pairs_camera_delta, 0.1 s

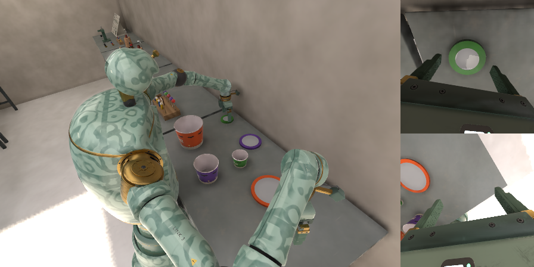R 247 235 599, 12 77 63, 1 63 -78, 110. L 171 -119 1410, 12 77 63, 23 60 -77, 104. Base. Camera 1621, -12 -76 -63

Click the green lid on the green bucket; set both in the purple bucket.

R: position x=+0 y=+0 z=+0 | L: position x=+2 y=+10 z=+9 rotation rx=+0.1 ry=+0.0 rz=+0.0 | base forward=+0 left=+0 turn_left=+0.0
